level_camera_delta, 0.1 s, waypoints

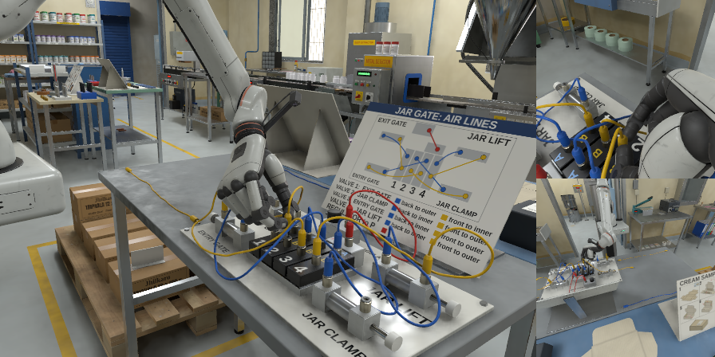R 41 308 709, 52 81 -28, -48 1 -88, 0, tips 24 52 155, 26 80 157, 9 64 89, -14 61 79, -31 59 72. Base. Camera 390, 1 29 96, 100 -2 0

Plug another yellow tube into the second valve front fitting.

R501502499500500500501t501511495i502489494m500500500r499501499l501500500 B500500500
